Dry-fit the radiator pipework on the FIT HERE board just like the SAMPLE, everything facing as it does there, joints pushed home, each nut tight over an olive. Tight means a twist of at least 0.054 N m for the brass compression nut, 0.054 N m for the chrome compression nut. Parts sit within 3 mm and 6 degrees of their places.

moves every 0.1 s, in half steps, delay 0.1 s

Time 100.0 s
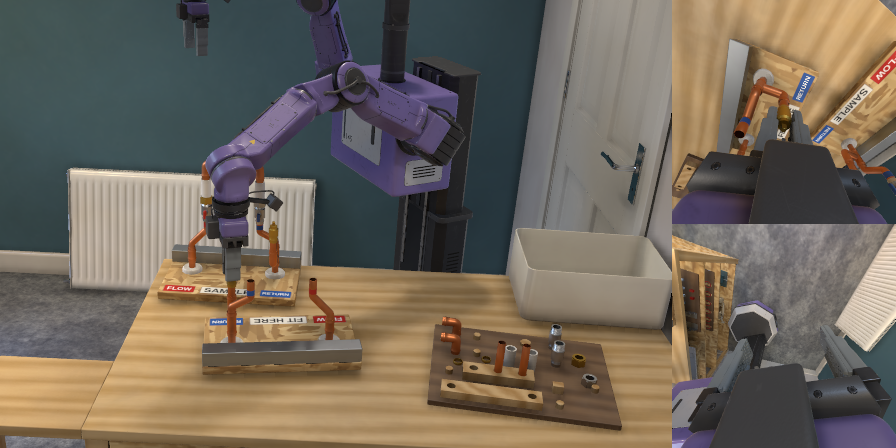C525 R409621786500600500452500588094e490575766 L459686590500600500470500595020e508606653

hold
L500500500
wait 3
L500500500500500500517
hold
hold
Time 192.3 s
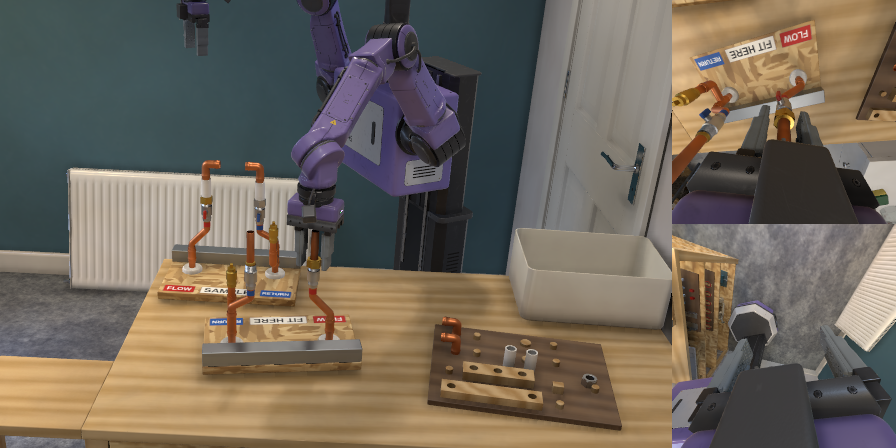C525 R409621786500600500452500588094e490575766 L498675583500600500596500471038e532585652

L500500500500384500500
L500500500500358500500e454516528
L500500500500348500500
L500500500500346500500
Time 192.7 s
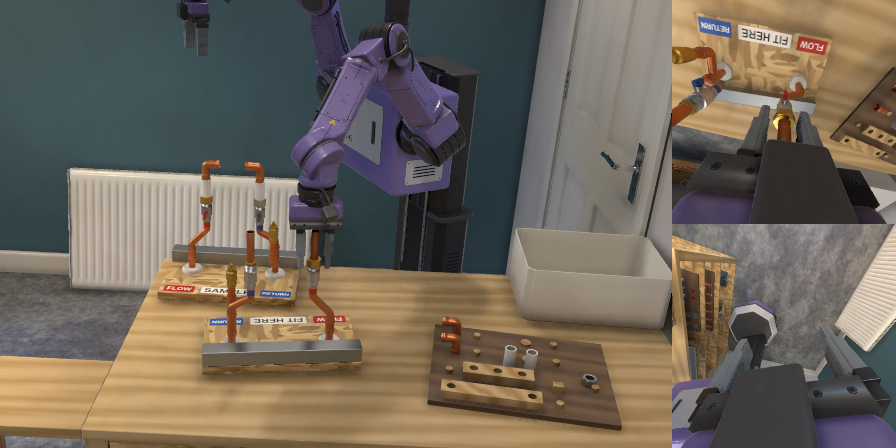C525 R409621786500600500452500588094e490575766 L498675583500600500598500522038e527586654

L500500500500346500500e459520525
L500500500500346500500
L500500500500346500500
L500500500500346500500e467524518
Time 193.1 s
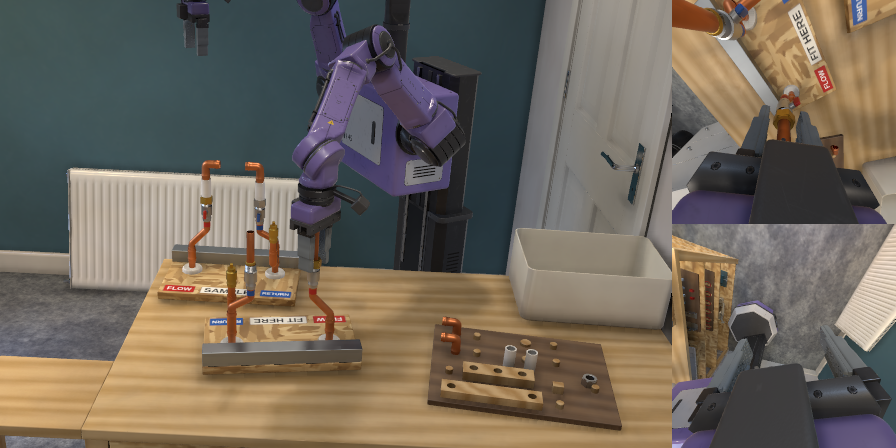C525 R409621786500600500452500588094e490575766 L498675583499600500546501589038e520589659

L501500498500346500500
L500500500500346500500
L500498500500346500500e473522513
L500500500500346500500
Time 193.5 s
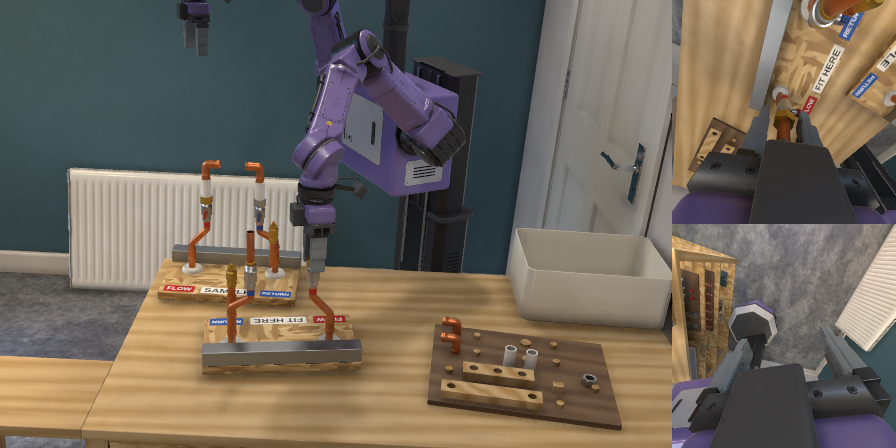C525 R409621786500600500452500588094e490576766 L498675583500600499451501587038e514593662

L500500500500346500500
L500500500500346500500e480520507
L500500500500346500500
L502500501500346500500e481520506
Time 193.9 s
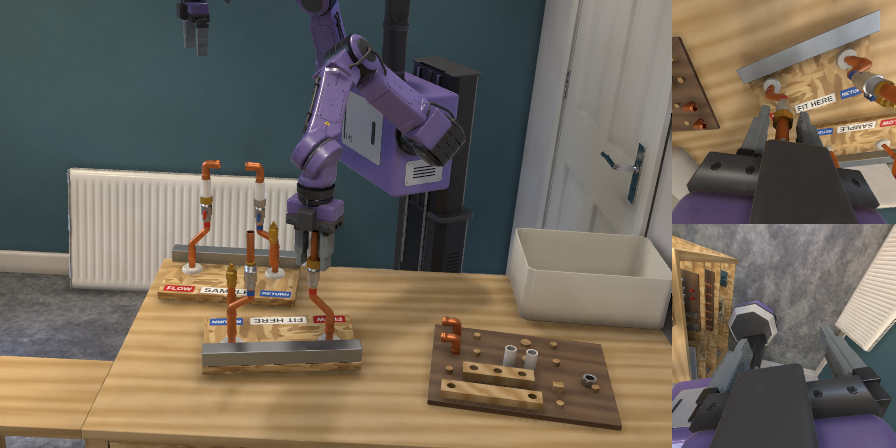C525 R409621786500600500452500588094e490576766 L498675583500600499404501529038e511596663

L500500500500346500500
L502500501500346500500e485516504
L500500500500346500500
L500500500500346500500e488514503
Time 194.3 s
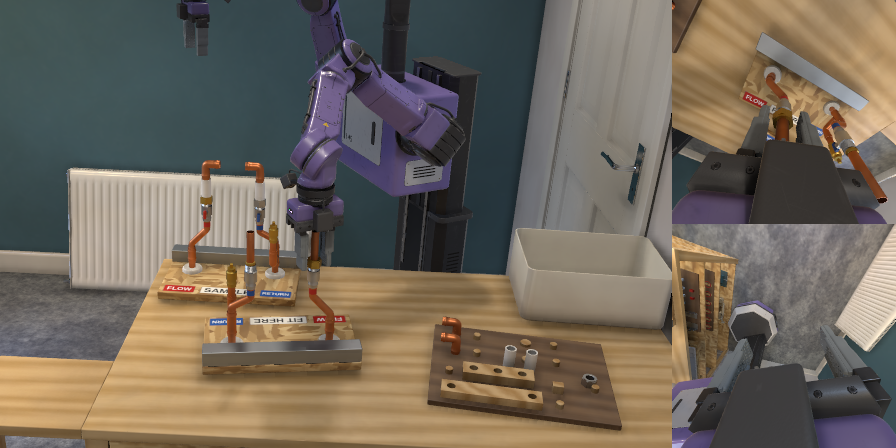C525 R409621786500600500452500588094e490576766 L498675583501600500416501446038e509599664

L500500500500346500500
L500500500499346502500e489512504
L500500500499372502500
L500500500500420500500
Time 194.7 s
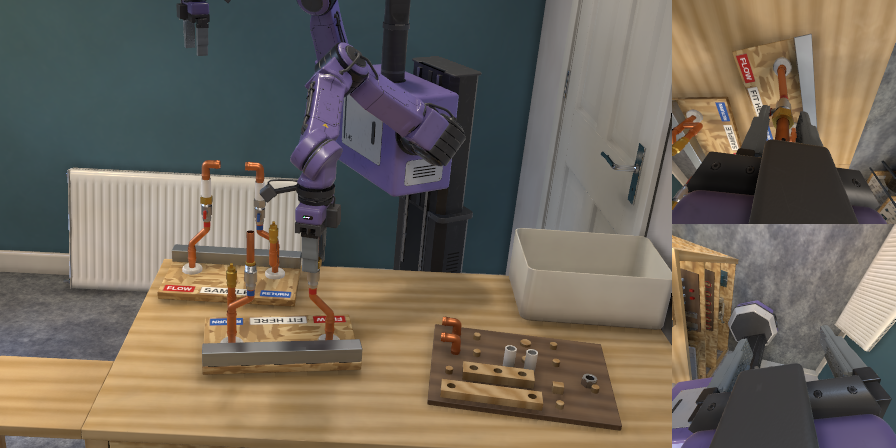C525 R409621786500600500452500588094e490575766 L498675583501600501488501401038e507600664

L500498500500464500500
hold
hold
hold
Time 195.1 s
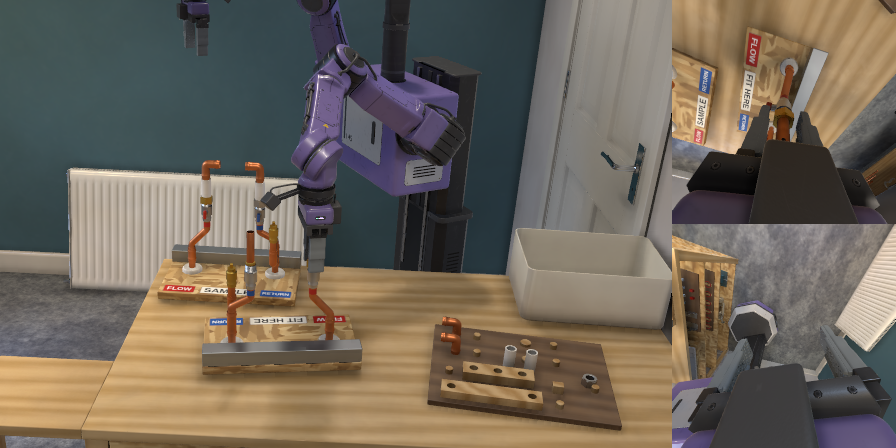C525 R409621786500600500452500588094e490575766 L498675583500600501523501403038e507601664

L500500500500500500462
hold
hold
hold
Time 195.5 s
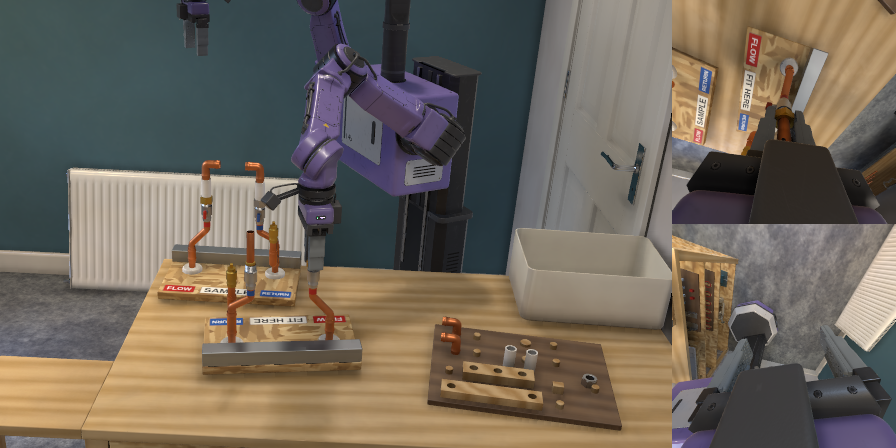C525 R409621786500600500452500588094e490575766 L498675583500600501523501403024e507601664

L500500500500508500500
L500500500500550500500
L500502500500596500500e503496500
L500502500500634500500
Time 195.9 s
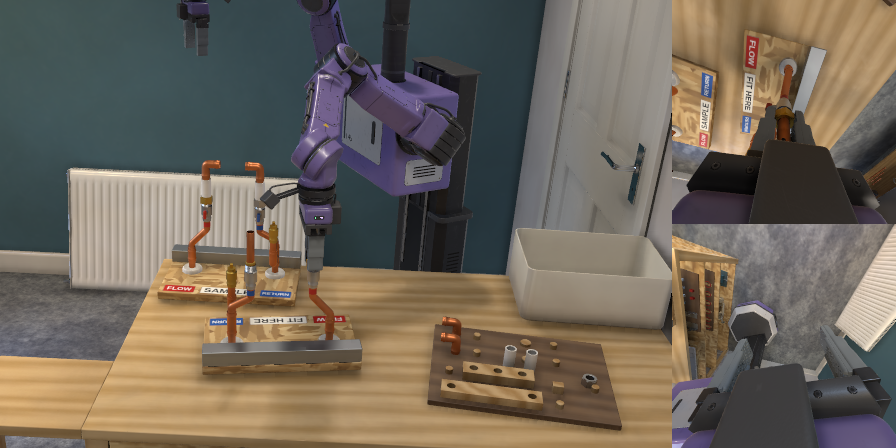C525 R409621786500600500452500588094e490575766 L498675583500600501502501400024e507600664

L500502500500650500500e506494499
L500502500500654500500
L500502500500656500500e510490497
L501502498500656500500
